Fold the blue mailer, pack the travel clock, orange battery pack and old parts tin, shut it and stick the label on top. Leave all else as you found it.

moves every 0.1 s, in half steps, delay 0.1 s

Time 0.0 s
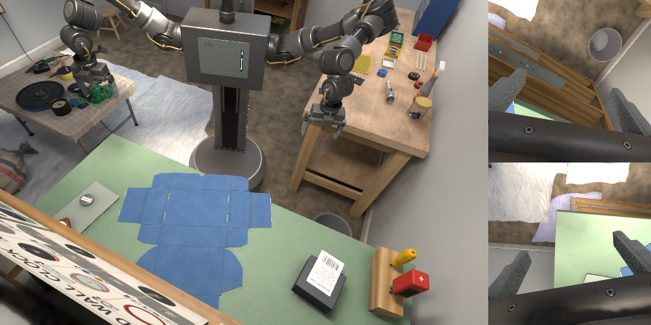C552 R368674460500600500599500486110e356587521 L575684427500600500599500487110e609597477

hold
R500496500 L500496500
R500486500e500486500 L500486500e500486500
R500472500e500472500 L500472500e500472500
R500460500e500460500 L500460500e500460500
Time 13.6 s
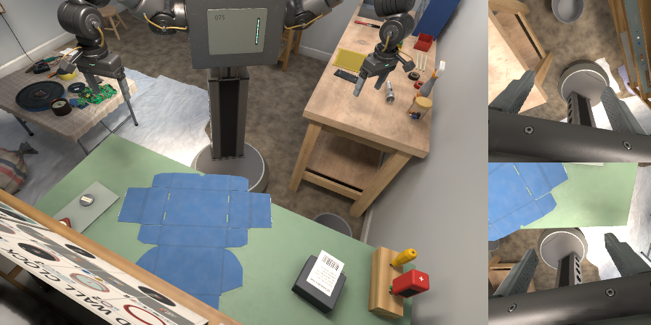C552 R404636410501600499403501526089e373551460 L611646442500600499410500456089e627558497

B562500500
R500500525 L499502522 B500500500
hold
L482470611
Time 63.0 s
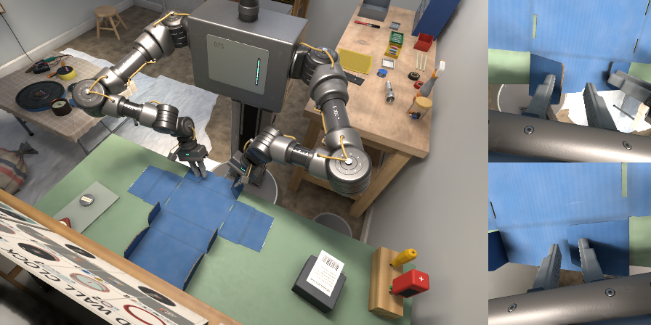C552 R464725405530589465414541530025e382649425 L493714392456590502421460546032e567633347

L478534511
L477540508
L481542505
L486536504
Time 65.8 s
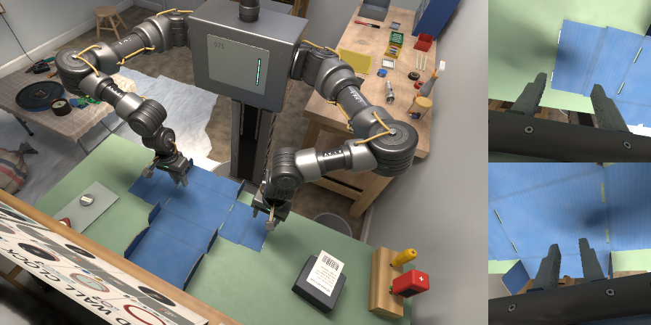C552 R450706383519598491411521541026e386617416 L523706349494600503409493542060e583612350

R499502497
hold
hold
R498540499 L499542497
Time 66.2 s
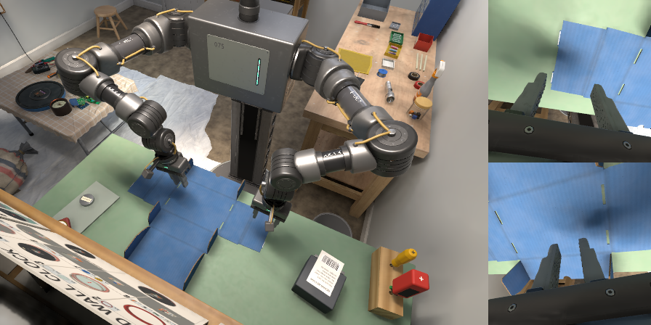C552 R450706382519598491411521541026e386618416 L523706349494600503409493542060e583612349

R496582498 L497582496
R496602498 L497604496
R496594495 L497598496
R498566499 L498570499
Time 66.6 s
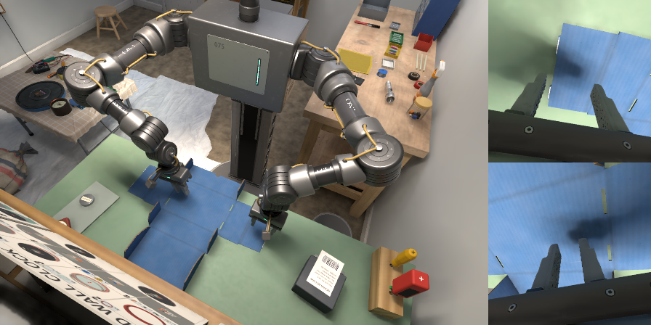C552 R450722382519598492411521541026e387628415 L522722348494600503409493542060e580622348

R499536502 L499538502
R502518501
R499518502
R499518502 L494504503
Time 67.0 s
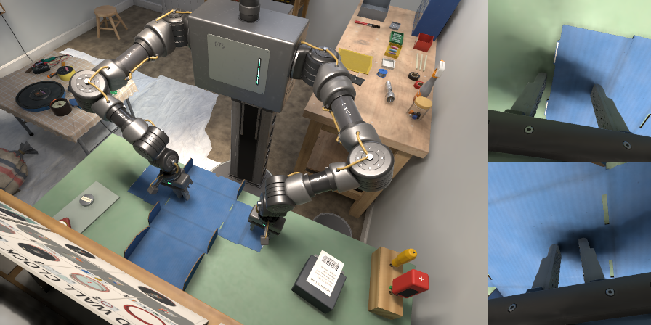C552 R450728382519598491411521541026e388634416 L522729349494600502409493542060e578628348

L486504504
L484504505
L484502505
L487496502503500504500
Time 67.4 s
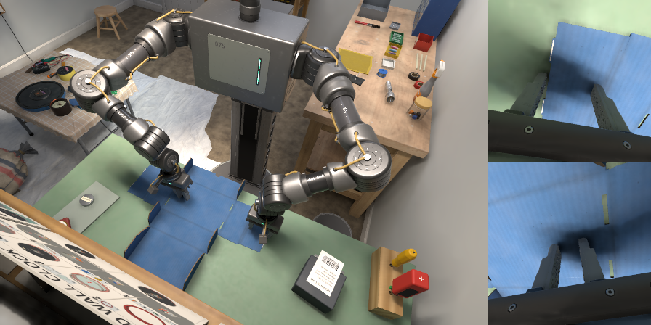C552 R450728382518598491411521541026e388634415 L521729349495600502409494542060e577629348

L491488500503500506500
L490476501507500516500e534484505
Re503508499 L490466501512500525500
L487460502513500530500
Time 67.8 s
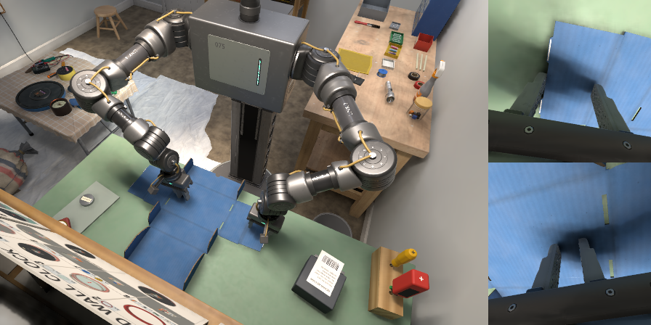C552 R450728382518598491411520541026e389635415 L520726350488599505410487541061e579627348

L485460503513502530500
L481464505512502527500
L476466507512500525500
L466472511509500521500
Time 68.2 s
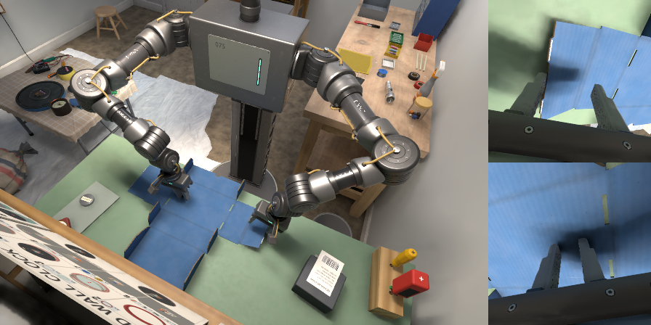C552 R450728382518598491411520541026e389634415 L519719350471595513414468539061e592626352

L457478515505500519500
L454488518498502517500
L458496518488502514500
L458502518484502512500
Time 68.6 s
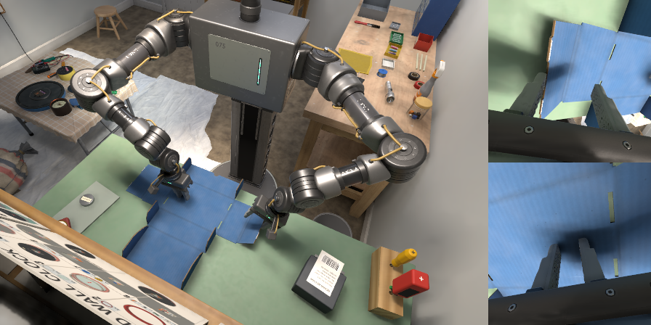C552 R449728382518598491411520541026e389634415 L514713353462592513417460540061e595625353

R503518499 L455506519485500510500
L441500524492500507500
L427496528499500502500
L420496533504500500500
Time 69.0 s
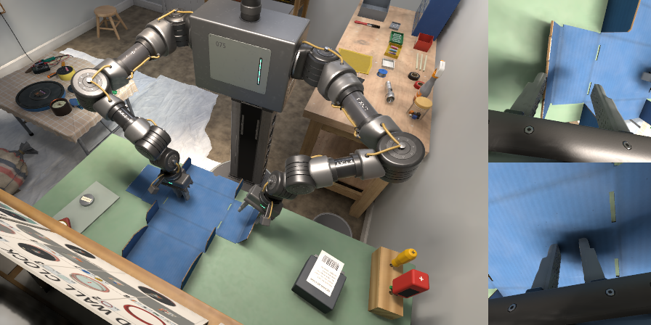C552 R449728382517598491411519541026e389634415 L508709356461592502418464544060e593624352

L424496531504500500500e427496480
R500518500501500498500 L433488527e438494484
L447480521502500505500e453490490
R503518499 L498486499503500499500e496482500
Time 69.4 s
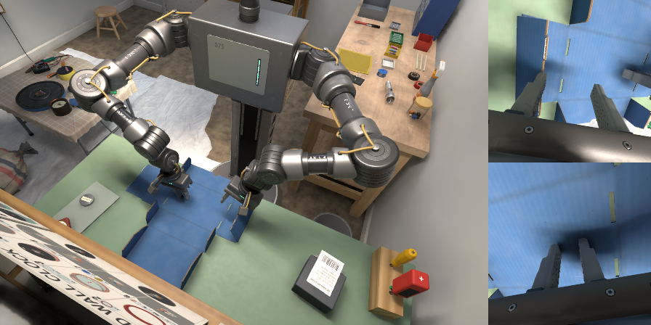C552 R449728382518598491411520541026e389634415 L493707363462593503417465544060e577622348

L555498471502498488500e531478506
R503518499 L589506455503498479500
R502518501 L589502455502498476500
L559466468502498476500
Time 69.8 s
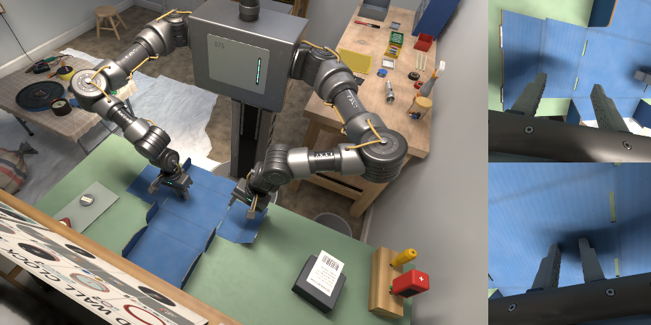C552 R449728382518598491411519541026e389634415 L504706357471596504414472542060e580618348

R500512500 L517428486502494480500
R500478500 L486430501505474487500
R500438500 L470458509510450490500
R500408500 L461480513514436492500e448482494
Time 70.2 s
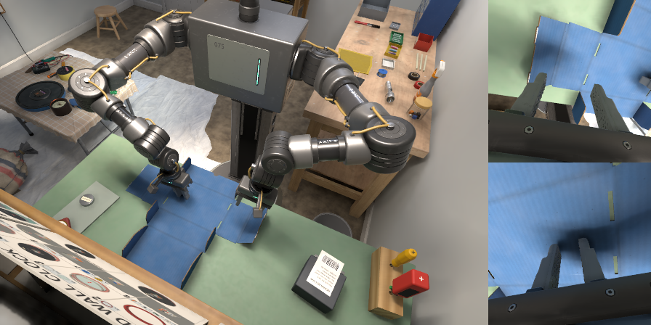C552 R449726382518598492411520541026e389633415 L507695355482598504406482530060e579609349

R490404506500500500509 L457490515514430492500e444488494
R459430521501500503500 L457500515513428493500e446500495
R424456534503500506517 L455506516513428493510
R403480543505500507500 L451518514513428493500
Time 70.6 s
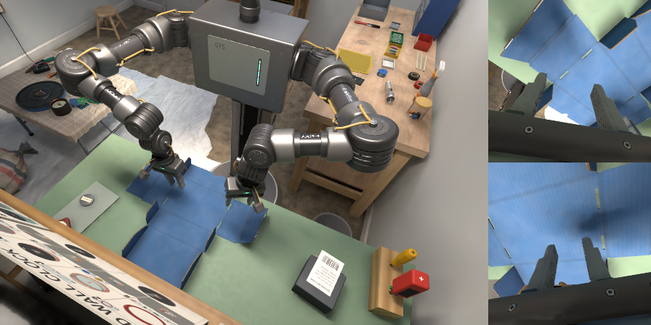C552 R444709385517598491411519541041e384620418 L499693358485599506403487479060e568607348

R398492544505500507509e444476556 L448528515510428494520
R397496546506500510500 L448536515509426496500
R396496548506498510508 L451542514509426496510
R397498546504498509500 L454544513510428494500
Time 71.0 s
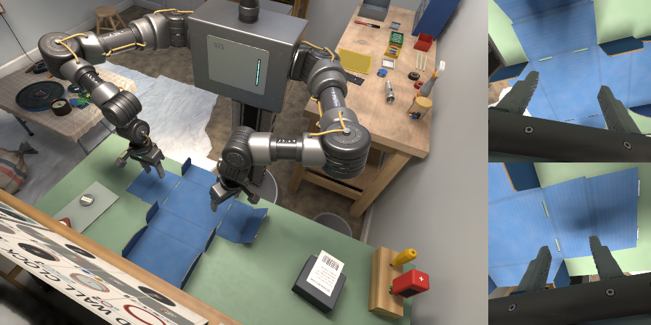C552 R423706394511599495410512542059e371615430 L488699361486599506427494432087e556612347

R402498544504500509500 L457542513507432495500
R437500527 L471526507505456496500
R475500512 L489512503
hold
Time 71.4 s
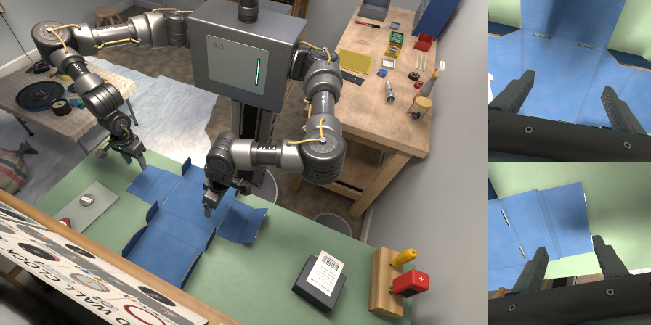C552 R406706402507600497409507542060e362613442 L481706363488599505458500409090e546620348

hold
hold
hold
hold
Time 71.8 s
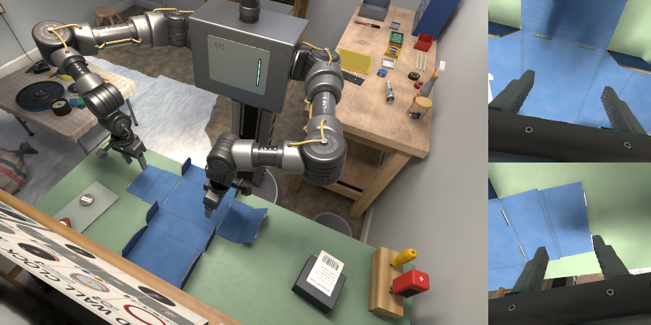C552 R407706402506600497409507542060e362613443 L481706363488599506458500409090e546620348

R497500501 L499498502
R497498501 L499498502
L499498502
hold
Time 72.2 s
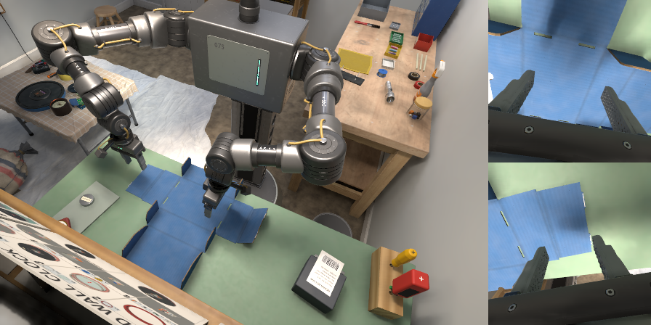C552 R406706402506600497409507542060e362613443 L481706363488599506458500409090e546620348

hold
hold
R497542501 L497540501
R495582502e503552490 L494580503500498500500e485550503
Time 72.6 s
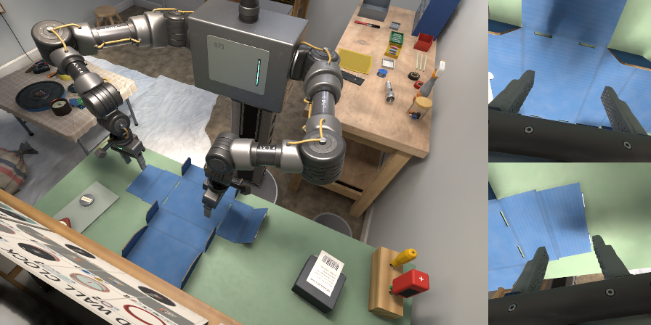C552 R406706402506600497409507542060e362613443 L480706363488599505458500409090e546620348

R489604503e505562491 L493602505e481564505
R488598500500498500500 L491594504e484560507
R492570502 L495566504
R497536501 L499534502
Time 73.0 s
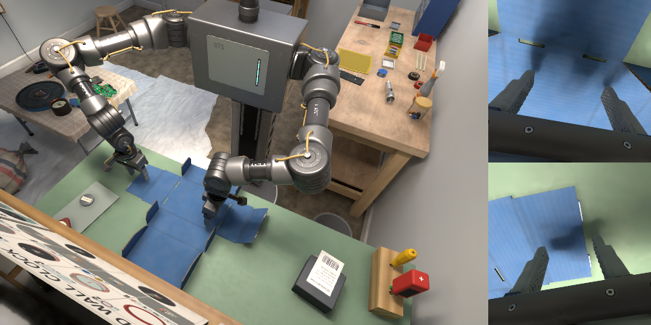C552 R404727402507600498409507541060e363625441 L479726364488599506459500409090e542631349

R501512503 L502518501
R504504502 L502516501
R508502498 L500512500
R514504492
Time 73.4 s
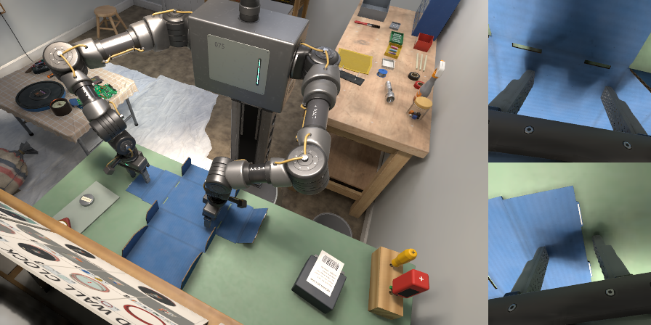C552 R404729403506600498409507541060e363628441 L479729365488599505459500409090e542635350

R516504491
R515502490
R510496494499500497500
R505486496498500495500
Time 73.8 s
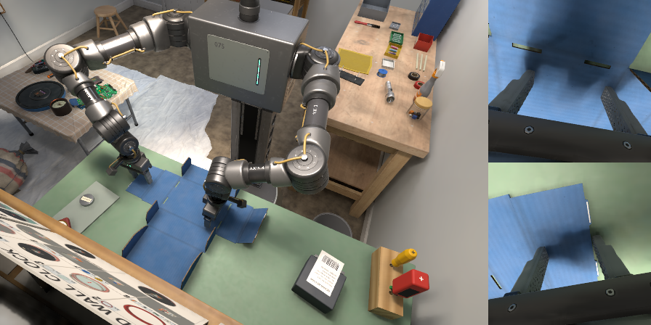C552 R407729401506600498409506541060e365629439 L479729365488599505459500409090e541635350

R504474497493500484500
R505466496488500475500
R506462494488500473500
R508462493489500471500
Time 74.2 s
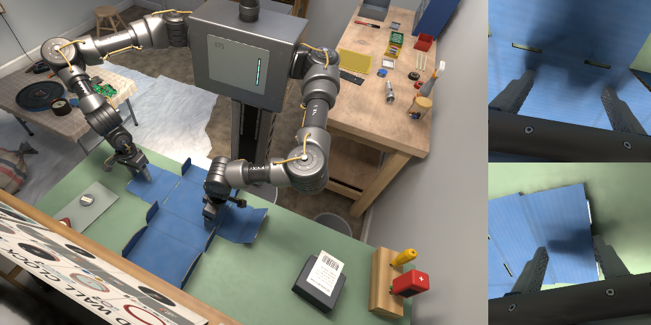C552 R407724401517598492410518540060e360627445 L479729365488599505459500409090e541635350

R514464492488500473500
R519466490488500475500
R529472484491500479500
R537478482493500484500
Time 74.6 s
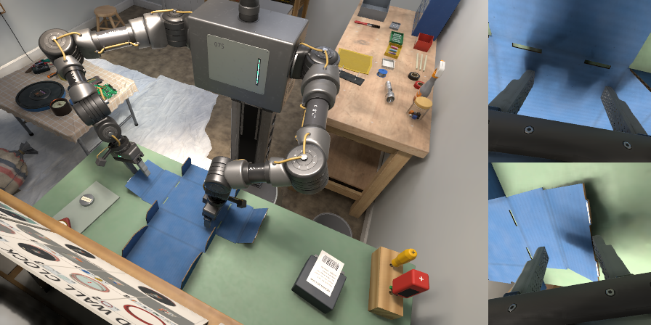C552 R409717400533593485415536538061e355626456 L479729365488599505459500409090e541635350

R542486482488498493500
R541494484482498499500
R539500483479500505500
R539502483481500505500
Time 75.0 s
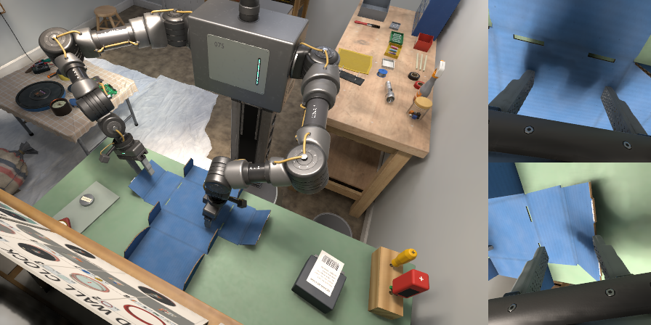C552 R415713398534591477415540534060e354626457 L479729364489599505459500409090e541635350

R540488481492500507500e515492465
R548478479502500505500e529476439
R558472473504502505500e538472427
R563472469505502503500e542476427 L500512500501498503500
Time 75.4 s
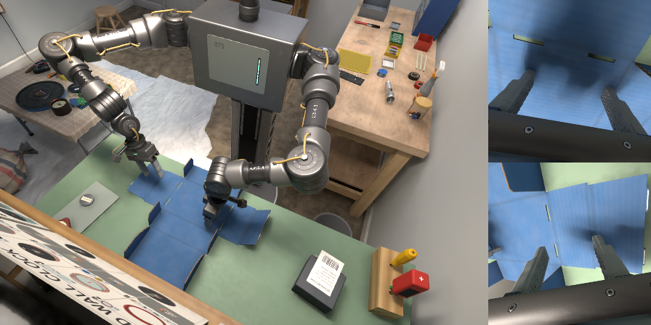C552 R425711394529592473413537533060e358626450 L479729364488599505459500409090e542635350

R562474470502500501500e541482438 Le504510500
R549478477e532488454 L497512501
R497488501504500502500e508482490
R442498523511502509500e481480526
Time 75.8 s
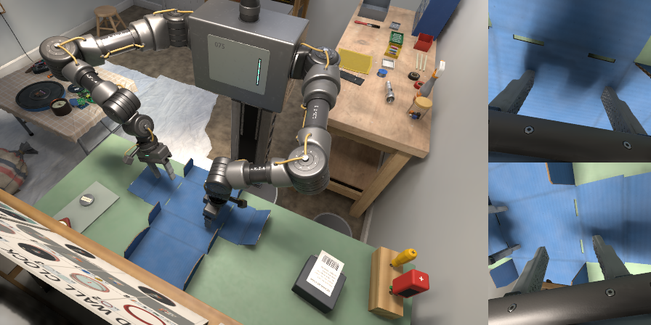C552 R436706389528592474413536534060e365622437 L479729364488599505459500409090e542635350

R405506536517502514500e474478538
R406502537521502516500e482472529 L497512501
R444462524517500514500e501448507
R484424507515506510500
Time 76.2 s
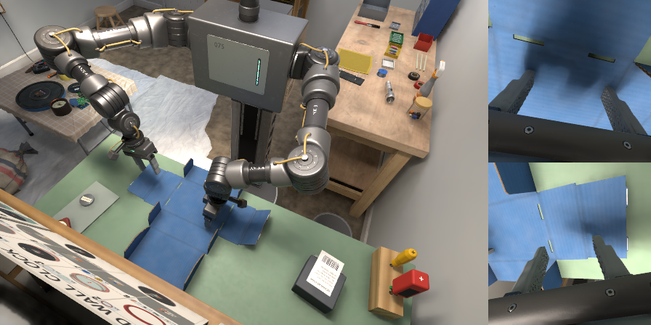C552 R419705396519597485411523539060e362617443 L479729364488599505459500409090e542635350

R519432499511532504500
R536468497505560498500
R546494496503576495500
R555504496502580492500e537496454
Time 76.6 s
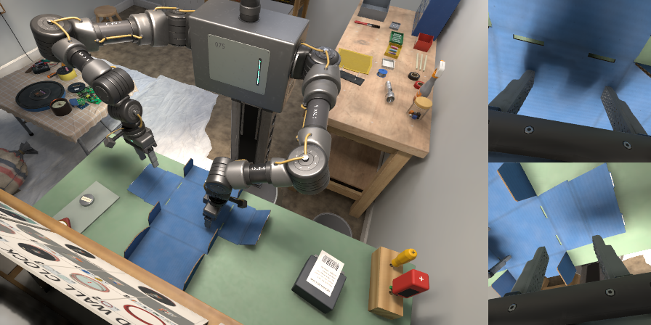C552 R423694397513598486425519564060e365607440 L479729364488599506459500409090e542635350

R561510497502580492500
R566516500501578489497
R578528504501574482500
R591542509500570475496
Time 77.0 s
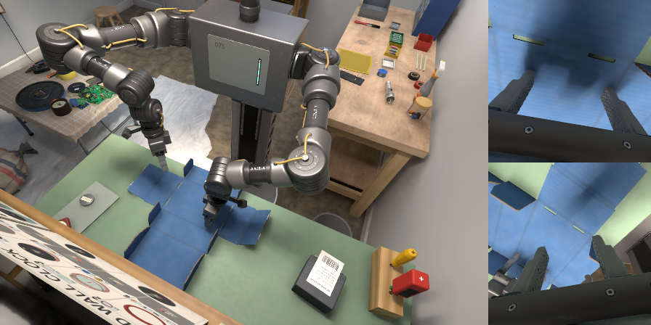C552 R436696397510597480473522594060e373608429 L479729364488599506459500409090e542635350

R595552514497568473500
R595558518495564472500
R584562530489548478500e574570445
R572568540484532484500e588578448
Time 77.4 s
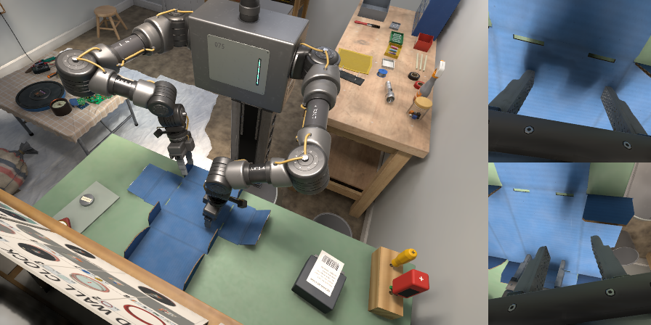C552 R456707400517594470522526594056e385620417 L479729364488599505459500409090e542635350

R564574549479520488500e611582447
R557570550478514490500e636578447
R535542531485508494500e603546466
Re548514488
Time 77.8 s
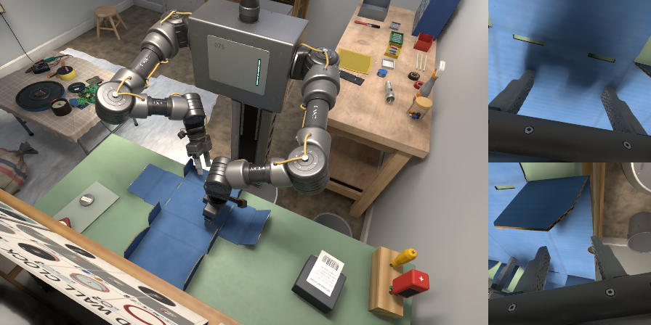C552 R469722410519587455537536586056e407636405 L479729364488599505459500409090e542635350

hold
R496502498
hold
hold
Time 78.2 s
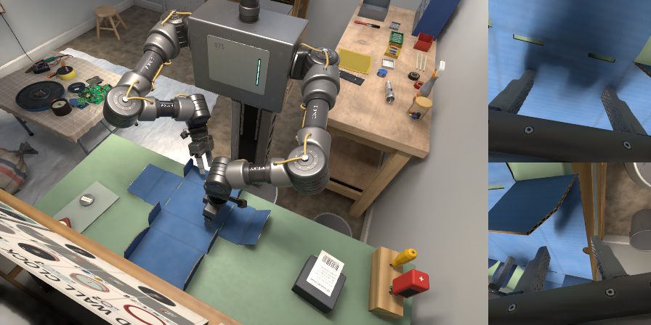C552 R469722410519587454538537585056e413638404 L479729364488599505459500409090e542635350

hold
R499500497
hold
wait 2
R485470473509494505500 L497514501
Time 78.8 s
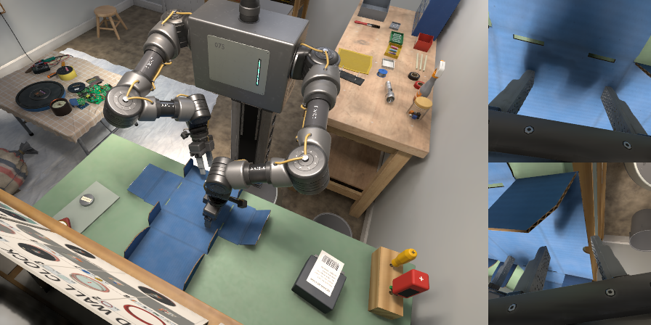C552 R470722410518587454538537585056e413638404 L479729364488599505459500409090e542635350

R468436450520488509500 L497516501
R452420442524478511500 L497518501
R441428449523468513500 L497520501
R421442461516454516500
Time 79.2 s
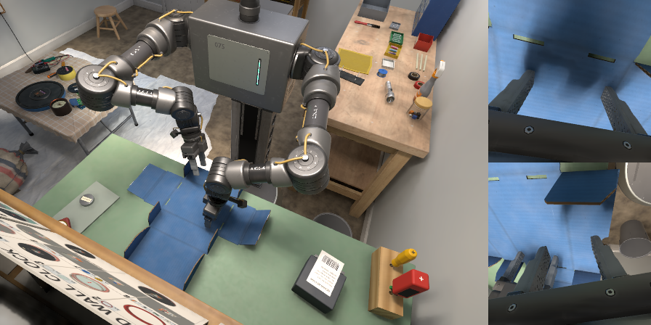C552 R463710401516593467526528592056e398626409 L479729364488599505459500409090e542635350

R404458475510444519500
R393470482506436522500
R391478486506434522500e435462560
R394492494505430519500e442472559
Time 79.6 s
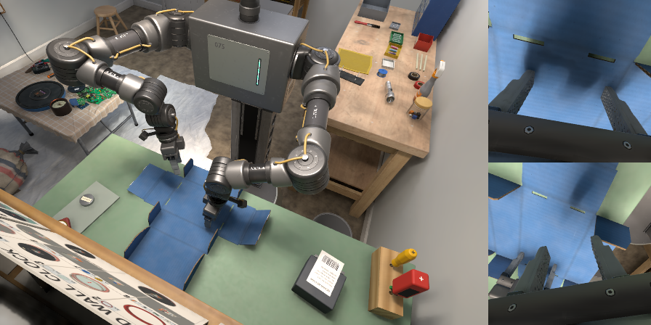C552 R443701397513597480483522596056e380615422 L479729364488599505459500409090e542635350

R395506499505426516503
R399522508506424515500
R402532512506422515504
R403536515505422512500
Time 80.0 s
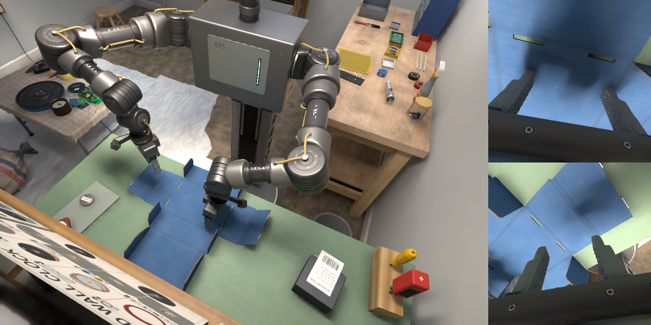C552 R422703398510599491435513575060e368612434 L479729364488599505459500409090e542635350

R407534515506426510500
R441522508503452506500
R477508501
R496502498501496503500
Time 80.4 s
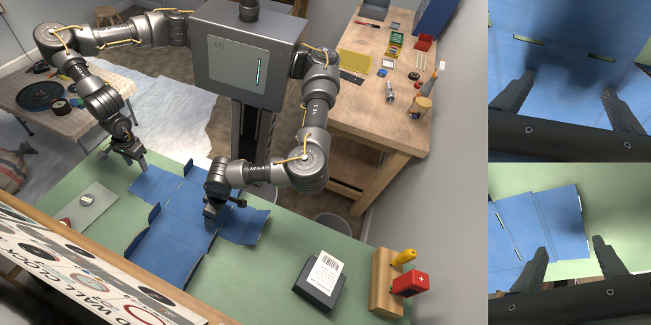C552 R407708401507600497409508541060e363614442 L479729364488599505459500409090e542635350

hold
hold
R497544496499500497500e499522497
R495586497
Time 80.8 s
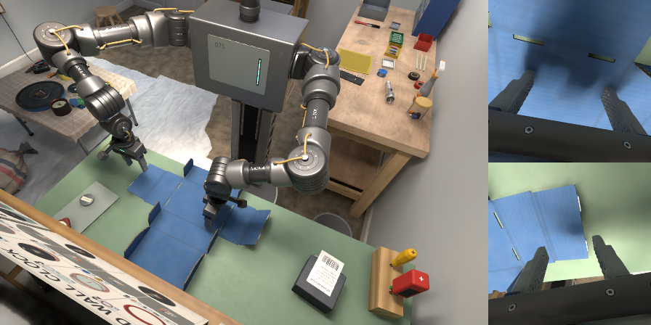C552 R407709401506600497409507541060e363614441 L479729364488599505459500409090e542635350

R493600501499500497500
R496586498
R507554495497502496500
R517520489497500496500
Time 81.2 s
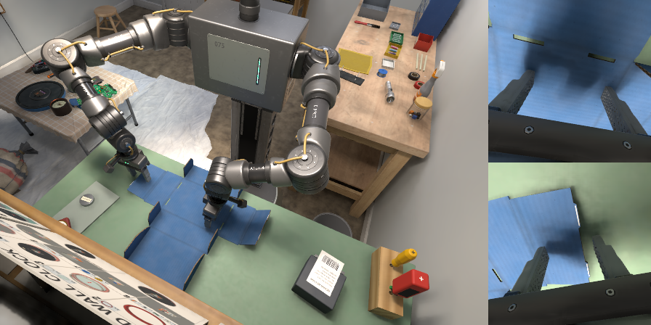C552 R406727401508600497409508541060e363625440 L479729364488599505459500409090e542635350

R520502488497500496500
R516498491497500494500
R511488492494500483500
R511474492489500474500
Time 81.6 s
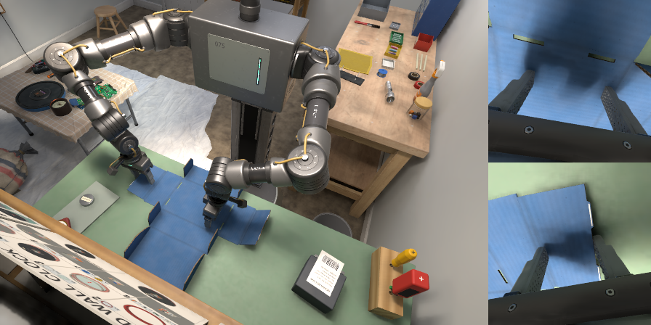C552 R409727400511599495410513541061e364628440 L479729364488599505459500409090e541635350

R515464490487500470500
R517464489489500471500
R518466487489500474500
R518470487491500479500
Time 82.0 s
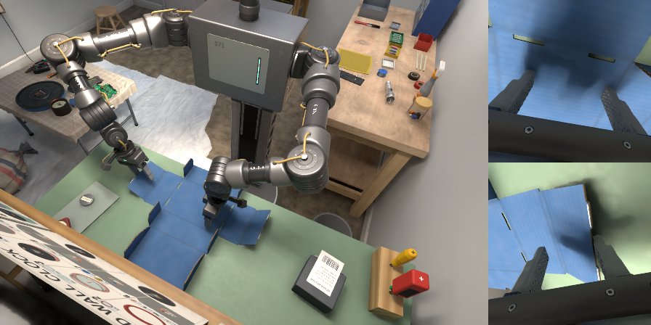C552 R412720399530594487414533539060e357628451 L479729364488599505459500409090e541635350

R520474488494500485500
R523478488495500493500
R526484487491500500500e502490492
R525492488485500506500
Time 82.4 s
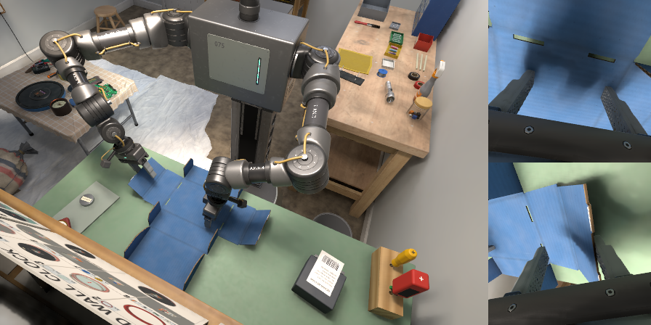C552 R416715397538591482417542537060e356627454 L479729364488599505459500409090e542635350

R522496489481500510500
R525494488483500511500
R536486484492500510500
R550478475503500506500
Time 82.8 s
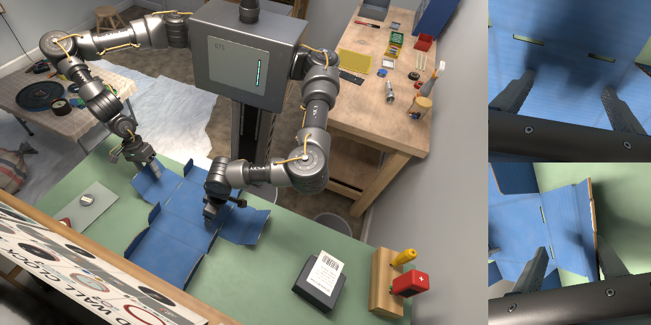C552 R421713395531591471414540533060e356627453 L479729364488599505459500409090e542636350

R560474469506500506500
R564474467505500503500
R563476469502500501500
R551480473
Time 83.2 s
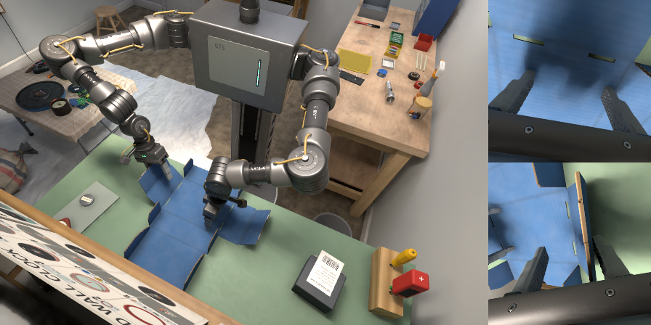C552 R433707389528592474413536534060e364622439 L479729364488599505459500409090e542636350

R500490496504500502500
R441500520511502506500e481476526
R406506537518502512500e473470537
R406500537521502516500
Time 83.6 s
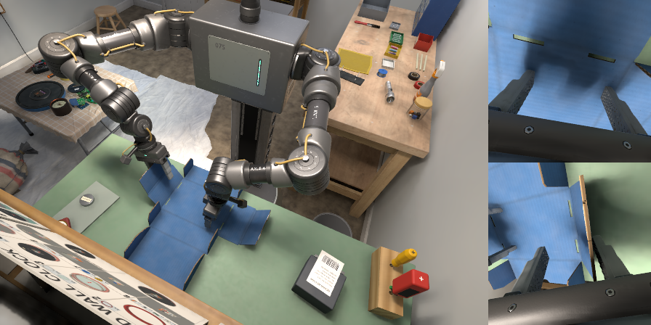C552 R430705391524594478412531536060e366619436 L479729364488599505459500409090e542635350

R442464523519502515500
R483426506514506512500
R517434498511532506500
R536466497505560498500 L499518502
